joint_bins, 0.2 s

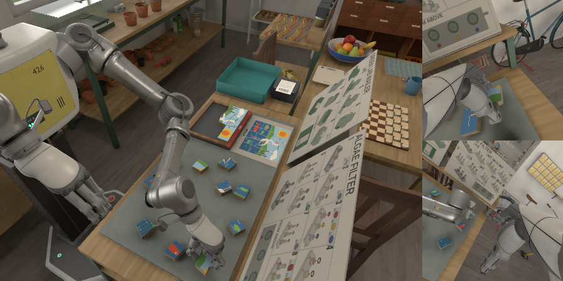R joints 73 66 -38 129 -107 101 -108, 486 -179 342, 0 0 -100, 100 0 0, 104, tips 9 -10 133, 25 112 135, 7 113 135, -11 113 131. L joints 59 18 -69 80 26 -64 87, 728 -85 51, 2 -28 -96, -100 -4 0, 20, tips 15 -25 122, 17 -75 123, 7 -47 71, -11 -45 62. Torso joints 773. Base. Camera 874 -339 835, -32 63 -70, 89 46 1

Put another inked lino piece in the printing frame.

128 128 128 128 128 128 128 255 128 128 128 128 128 128 128 128 128 128 128 128 127 139 131 144 131 121 128 13 128 128 128 128 128 128 128 127 127 128 128 128 128 128 128 128
